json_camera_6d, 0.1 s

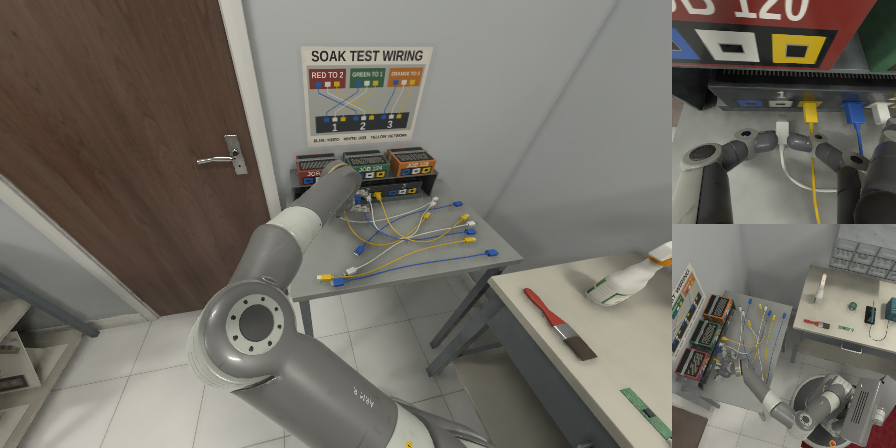R -10 -66 832, -8 14 99, 99 -11 9, 10, tips 0 -19 157, 30 126 155, 0 14 160, -30 125 157. Base. Head 17 41. Camera 558, 1 -74 -67
{"arm": {"position": [-0.010, -0.066, 0.832], "rotation": [-0.123, -0.983, 0.134, 0.990, -0.111, 0.092], "gripper": 0.010, "thumb": [0.000, -0.019, 0.157], "index": [0.030, 0.126, 0.155], "middle": [0.000, 0.014, 0.160], "ring": [-0.030, 0.125, 0.157]}, "base": [0.000, 0.000, 0.000], "head": [0.289, 0.721]}

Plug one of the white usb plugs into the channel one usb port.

{"arm": {"position": [-0.012, -0.069, 0.835], "rotation": [-0.117, -0.984, 0.137, 0.991, -0.106, 0.086], "gripper": 0.000, "thumb": [0.000, -0.001, 0.147], "index": [0.030, 0.126, 0.156], "middle": [0.000, -0.015, 0.140], "ring": [-0.030, 0.126, 0.156]}, "base": [0.000, 0.000, 0.000], "head": [0.288, 0.721]}
